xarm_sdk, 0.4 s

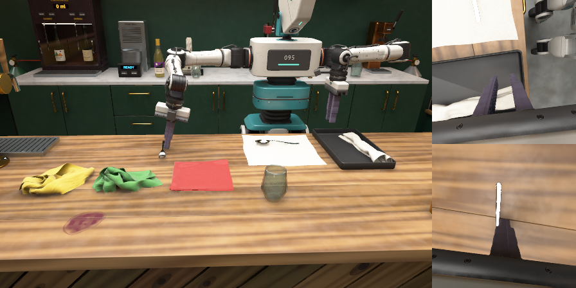R 469 -555 939, 0 -21 -98, 6 98 -21, 0. L 385 140 1017, 0 -1 -100, -100 0 0, 28. Base. Camera 1650 -411 1463, -91 4 -40, 4 100 1
right.set_servo_cartesian([468.8, -554.5, 939.2, -167.8, 0.7, 176.9])
right.set_gripper_position(0)
left.set_servo_cartesian([384.8, 140.1, 1017.2, 180.0, -0.4, -90.1])
left.set_gripper_position(185)
base.move(0.0, 0.0, 0.0)

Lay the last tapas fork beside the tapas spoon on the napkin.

right.set_servo_cartesian([469.8, -554.0, 946.2, -167.9, 0.7, 176.4])
right.set_gripper_position(1)
left.set_servo_cartesian([384.6, 140.2, 1017.6, 180.0, -0.4, -90.1])
